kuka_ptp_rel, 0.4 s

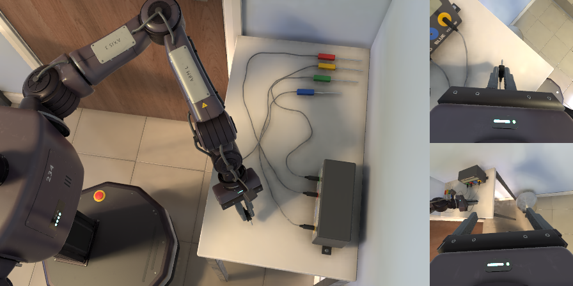R joints 42 98 4 132 -74 26 -35, 415 -263 312, 57 38 -73, 13 -92 -37, 110. L joints 101 45 -108 106 -48 1 99, 541 82 53, 30 -40 -87, -80 -61 1, 12. Torso joints 620. Base. Camera 590 -180 1220, -13 35 -93, 98 18 -7

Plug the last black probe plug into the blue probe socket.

R: PTP_REL {A1 -0.08, A2 0.10, A3 0.12, A4 -0.02, A5 0.05, A6 0.09, A7 0.03}
L: PTP_REL {A1 -0.54, A2 -4.34, A3 0.58, A4 -6.39, A5 -2.09, A6 -6.03, A7 13.46}
L: GRIP(0.0)
